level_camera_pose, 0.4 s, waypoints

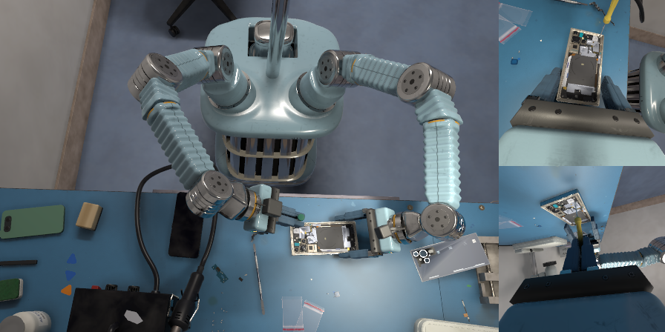R 116 831 171, 83 55 -11, 14 -1 99, 8. L 238 907 146, -74 67 -2, -3 0 100, 77. Camera 930, 1 94 34, 100 -1 0
R529708293583555489514499599008 L560727287426567498497500600077

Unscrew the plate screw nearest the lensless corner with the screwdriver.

R529709292583555506493499600000 L560727287425567498497500600067
